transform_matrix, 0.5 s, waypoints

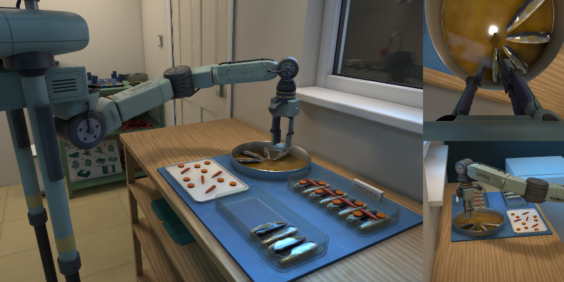R 803 -278 83, 0 -1 -100, -9 100 -1, 35. Base. Camera -75 -880 451, 63 70 -34, 74 -67 0
matrix: -0.996 -0.090 -0.004 0.803 -0.090 0.996 -0.006 -0.278 0.005 -0.006 -1.000 0.083; gripper: 0.035
base: 0.000 0.000 0.000

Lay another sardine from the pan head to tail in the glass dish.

matrix: -0.996 -0.094 0.001 0.822 -0.094 0.996 0.001 -0.267 -0.001 0.000 -1.000 0.076
